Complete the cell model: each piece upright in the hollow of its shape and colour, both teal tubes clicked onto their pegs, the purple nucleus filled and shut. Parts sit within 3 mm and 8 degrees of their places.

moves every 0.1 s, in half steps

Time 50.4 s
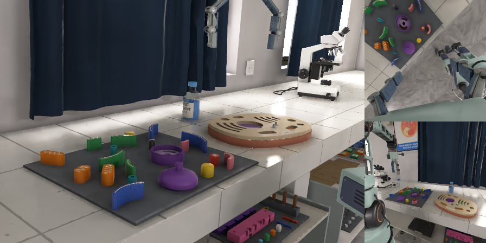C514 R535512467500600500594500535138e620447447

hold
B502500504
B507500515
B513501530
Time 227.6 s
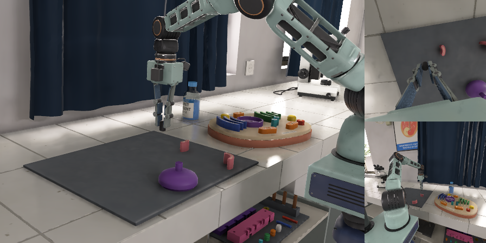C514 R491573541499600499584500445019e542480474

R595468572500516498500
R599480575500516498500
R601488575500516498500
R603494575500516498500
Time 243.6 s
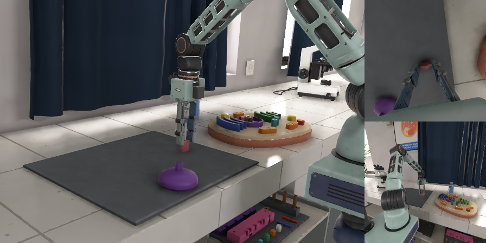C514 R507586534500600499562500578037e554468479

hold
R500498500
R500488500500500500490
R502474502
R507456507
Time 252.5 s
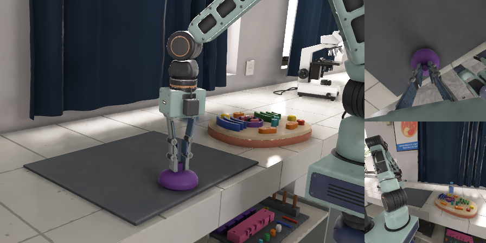C514 R503582470501600500587500550017e569459449

hold
R500498500
R500488500500500500490
R502474502
R505456511
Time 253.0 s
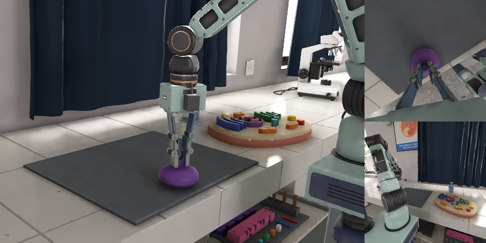C514 R503579470500600500587500550017e571458450

R510442523
R523434547
R535436570
R545448589500498500500
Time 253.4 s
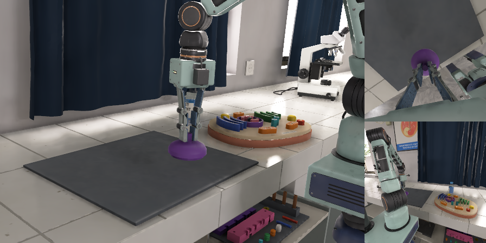C514 R509565482500600499587501550017e580453456

R550464600
R553476606
R553484608e515494526
R555492610502498498500
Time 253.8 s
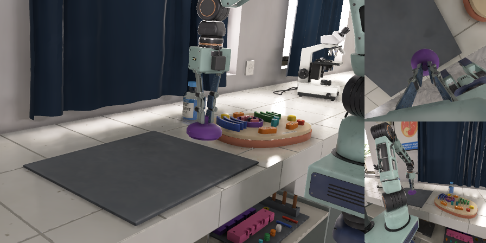C514 R521560505500600499586501551017e587450464

R555498608
R555498608
R555500608500498500500
R555500608
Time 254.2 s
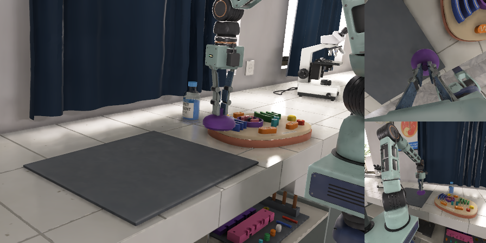C514 R533560528499600498585501552017e586450471

R555500608502498498500
R553500608e464516532
R553500608e460520540
R553500608502498500500e465522549
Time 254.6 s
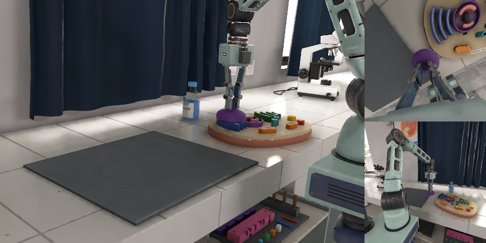C514 R544560552500600499585501553017e578453479

R557502609
R555504606500498500500
R555504608
R553506606502498500500
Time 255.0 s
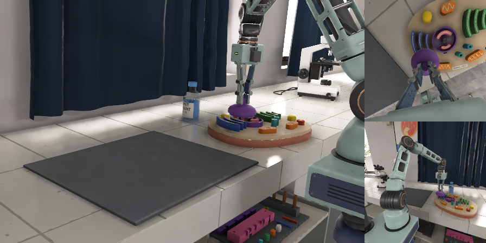C514 R556561576500600498584501554017e572460494

R552510600
R545514587e489538569
R535518572e492536557
R523520551502498500500e498528542
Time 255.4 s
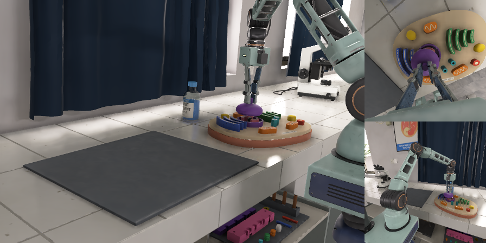C514 R565564594500600499584501555017e570468509

R517522532
R508518515
R502512504
R500506498
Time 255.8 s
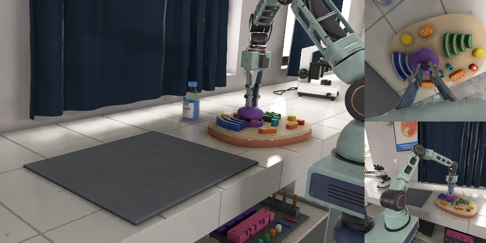C514 R567567597499600499583501555017e570471514

hold
R500500500
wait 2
R500502500
R500506498
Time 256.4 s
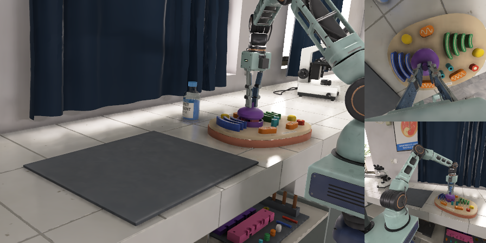C514 R567568597499600499583501555017e570471514

R502508498
R502508500
R502510500
R500510500
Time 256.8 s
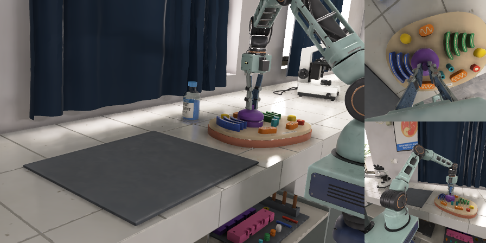C514 R567570597499600499583501555017e570472514

R498508500
R498506500
R500506500
hold
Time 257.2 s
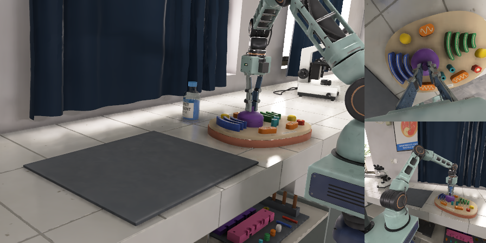C514 R567571597499600499583501555017e569472514

hold
hold
R500500500500500500510
R500500500500500500509
hold
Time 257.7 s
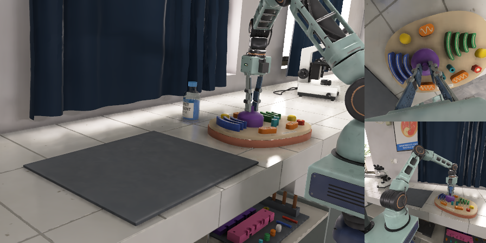C514 R567571597499600500583501555026e569472514

hold
R500494500
R500482500
R500464498
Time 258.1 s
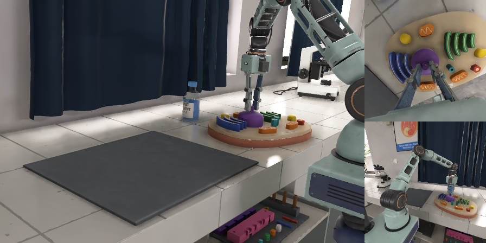C514 R567570597499600500583501555026e570472514

R502448496
R507436491500500500540
R514426481500500500540
R519420470500500500540
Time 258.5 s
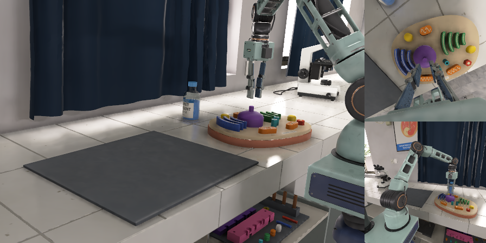C514 R569556594499600500583501555033e573466509

R526422461500500500540e525462456
R528434459498500500540
R526448461498500500540
R521464468498500500540
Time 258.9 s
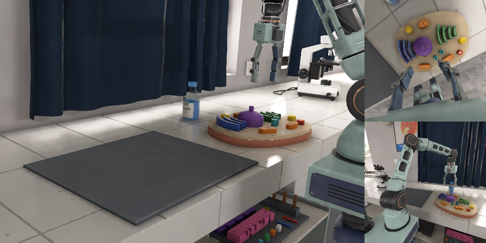C514 R574542586499600500583501555087e580458499

R516476478498500498540
R509486487500500498537
R503494494
hold
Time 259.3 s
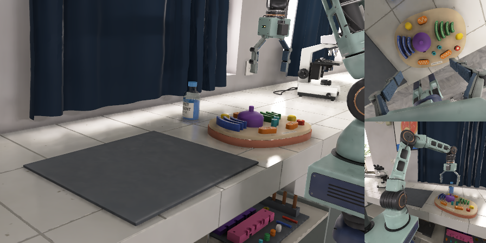C514 R577538582499600500583500556138e583455496

hold
R500500500
hold
hold
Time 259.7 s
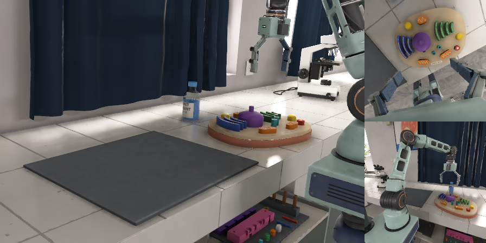C514 R577538582500600500583500555138e583456496

hold
hold
hold
hold
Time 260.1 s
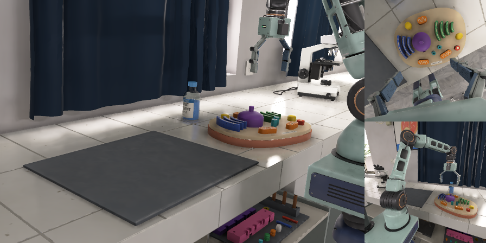C514 R577538582500600500583501555138e583456496

hold
hold
hold
hold
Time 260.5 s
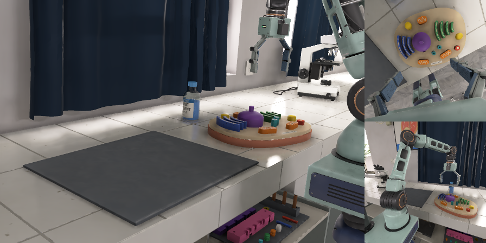C514 R577538582500600500583500555138e583456496

done
